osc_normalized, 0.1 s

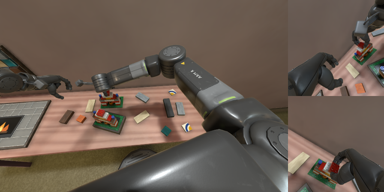R 520 60 146, 4 15 -99, 97 -25 0, 26, tips 15 25 124, 24 66 125, 7 66 125, -10 43 56, -22 42 51. L 508 249 241, 0 -1 -100, -87 49 0, 45, tips 15 -17 124, 24 -77 125, 6 -77 125, -10 -40 66, -21 -39 59. Base. Head -20 54. Camera 59 -23 663, 55 -20 -81, -34 -94 0

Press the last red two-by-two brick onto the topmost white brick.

[0.001, -0.002, 0.025, 0.000, 0.000, 0.000, 0.75, 0.000, -0.075, 0.022, 0.004, 0.033, 0.012, 0.002, 0.030, 0.011, 0.000, 0.000, 0.000, 0.000, 0.000, 0.000, 0.000, 0.000, 0.000, 0.000, 0.000, 0.000, 0.07, 0.000, 0.000, 0.000, 0.000, 0.000, 0.000, 0.000, 0.000, 0.000, 0.000, 0.000, 0.000, 0.000, 0.000, 0.000, 0.000, 0.000, 0.000, 0.000, 0.000]
